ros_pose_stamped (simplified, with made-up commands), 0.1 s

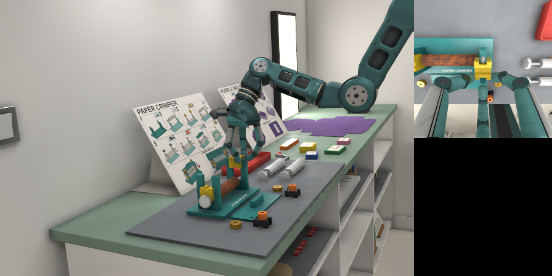R 525 -113 980, 0 0 -100, -84 -55 0, 23, tips 0 -24 152, 20 12 153, -10 6 148. Base. Camera 560 1089 1277, 6 -98 -19, -100 -4 -7
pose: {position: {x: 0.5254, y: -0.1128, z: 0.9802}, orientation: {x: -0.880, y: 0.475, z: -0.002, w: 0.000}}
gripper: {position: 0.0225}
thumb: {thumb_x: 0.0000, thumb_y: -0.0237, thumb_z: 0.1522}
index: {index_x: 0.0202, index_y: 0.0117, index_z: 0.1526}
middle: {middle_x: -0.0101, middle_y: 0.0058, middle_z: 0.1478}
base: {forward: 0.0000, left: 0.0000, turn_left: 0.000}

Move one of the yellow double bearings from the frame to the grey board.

pose: {position: {x: 0.5249, y: -0.1119, z: 1.0028}, orientation: {x: -0.880, y: 0.475, z: -0.001, w: 0.000}}
gripper: {position: 0.0076}
thumb: {thumb_x: 0.0000, thumb_y: -0.0143, thumb_z: 0.1485}
index: {index_x: 0.0088, index_y: 0.0050, index_z: 0.1477}
middle: {middle_x: -0.0107, middle_y: 0.0066, middle_z: 0.1481}
